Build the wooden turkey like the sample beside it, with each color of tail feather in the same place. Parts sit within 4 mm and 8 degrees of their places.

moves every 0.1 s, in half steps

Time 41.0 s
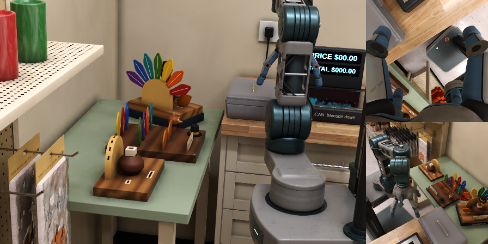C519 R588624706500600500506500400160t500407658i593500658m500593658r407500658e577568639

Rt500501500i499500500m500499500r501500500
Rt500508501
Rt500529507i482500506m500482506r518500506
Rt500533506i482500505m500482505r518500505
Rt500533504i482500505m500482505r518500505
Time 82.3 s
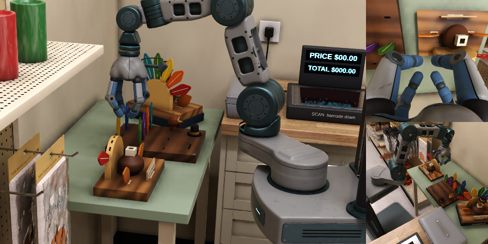C519 R466637660499600491419494441028t500476658i524500658m500524658r475500657e534558643

R526506606498500500500e505516554
R526510606498500500500
R526512604496502501500
R526514604495502505500
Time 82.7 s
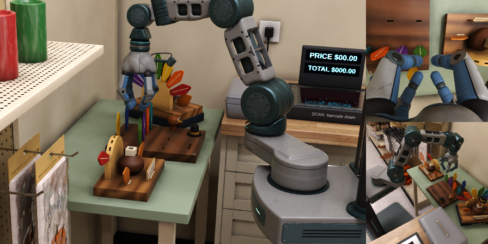C519 R471639680499599489419492442028t500476658i524500658m500524658r475500657e534562655

R526520606495502507500
R527522602494502509500
R523524587492502509500
R520522573492502509500
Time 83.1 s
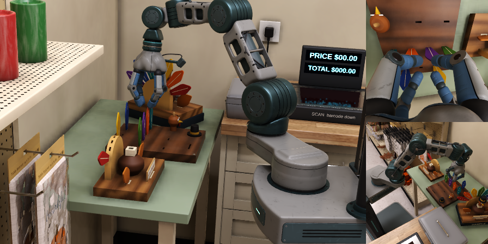C519 R477644703492598483419484444028t500476658i524500658m500524658r475500657e535568669

R515520555495502507500
R509518540497502508500
R504512523
hold
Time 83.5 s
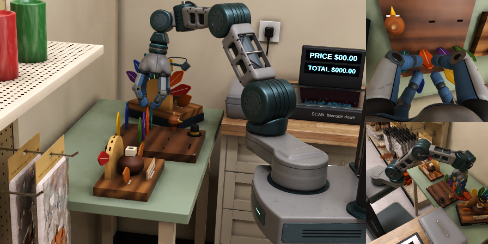C519 R479648711488597481419479445028t500476658i524500658m500524658r475500657e535573676

hold
hold
hold
hold
R498512498t500505500i495500500m500495500r505500500
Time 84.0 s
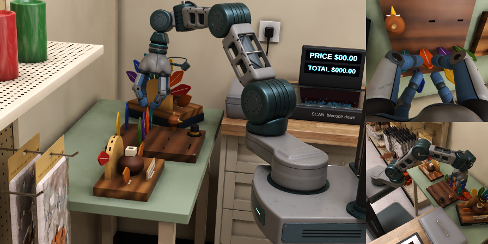C519 R479648711488597481419479445028t500476658i524500658m500524658r475500657e535573676

R497524495500498500500
R497532493t500505500i495500500m500495500r505500500
R497534493t500505500i495500500m500495500r505500500
R495532493t500505500i495500500m500495500r505500500
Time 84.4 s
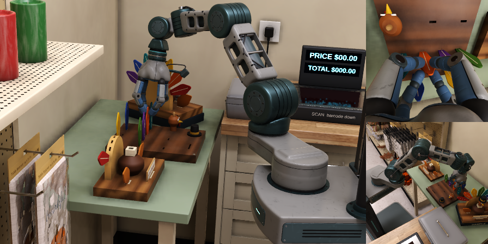C519 R478654709488597481420479444017t500482658i519500658m500518658r481500657e535573676

R495528495t500505500i495500500m500495500r505500500
R498516498500500500500t500506500i495500500m500495500r505500500
R500506500t500503500i494500500m500495500r505500500
Rt500503498i495500497m500495497r505500497
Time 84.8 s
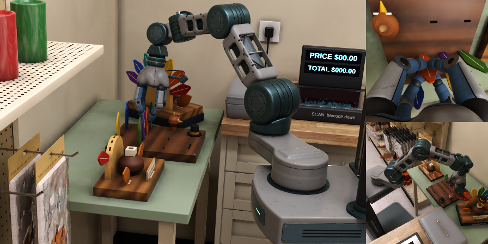C519 R478658709488597481420479444008t500487658i514500658m500515658r485500658e535574676

R500498500t500508495i487500492m500486492r513500492
R500486500t500513491i480500486m500479486r521500486
R500470498t500514492i479500487m500478486r521500487
R503460496
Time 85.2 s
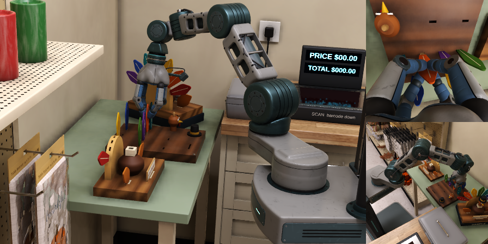C519 R478655709488597481420479444005t500488656i512500656m500512657r487500656e535573675

R506456489500498498500i481500489
R516450468503498494500
R523446441506498491500
R519446418508500491500e534448433
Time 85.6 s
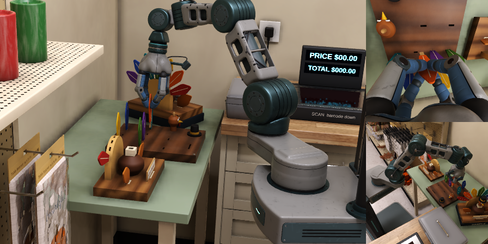C519 R481644702492598483420483443005t500488656i512500656m500512657r487500656e538567668

R507448406509500494500e533454427
R493454399509500495500
R482458395511500498500
R474462396511500498500
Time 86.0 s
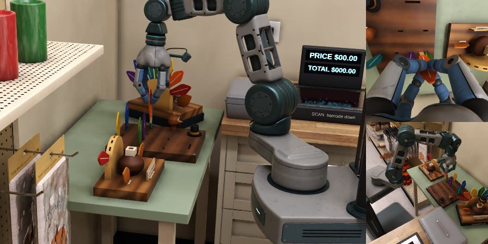C519 R480634681494599491419490442005t500488656i512500656m500512657r487500656e545558652

R471466397511500498500
R466470396510500500500
R464474394512500500500
R462478396512500500500
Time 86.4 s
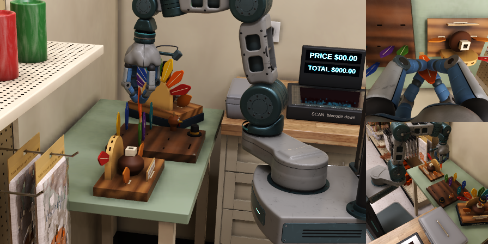C519 R473628659494600499419495442005t500488656i512500656m500512657r487500656e546555640

R460482395512500500500
R458486395513500498500
R458492395513500498500
R455502397514500499500
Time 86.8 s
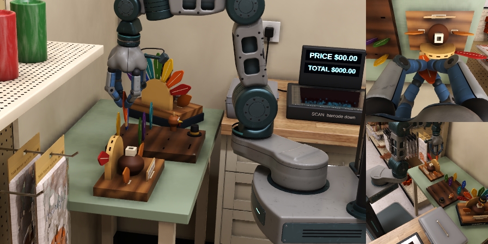C519 R464624637495600508419501442005t500488656i512500656m500512657r487500656e539554629

R459508401515500497500
R465514421513500496500
R475516445511500498500
R488510476
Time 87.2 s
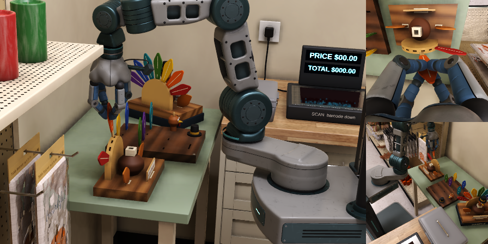C519 R457627620497598517419508442005t500488656i512500656m500512657r487500656e527556617

hold
R500500502
hold
hold
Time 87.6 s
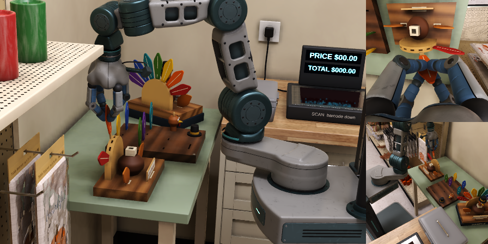C519 R456627619497598518419508442005t500488656i512500656m500512657r487500656e526556616

R502504502
R501508504500502500500
R501510506
R501514506
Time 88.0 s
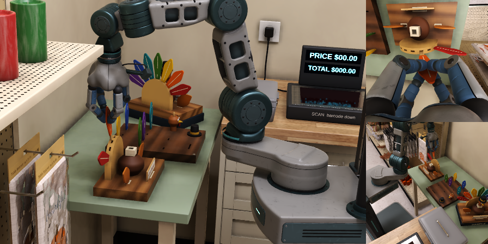C519 R457629620497598518418508443005t500488656i512500656m500512657r487500656e526556617

R503520509
R502524511498500502500
R502524511e504504521
R502522511
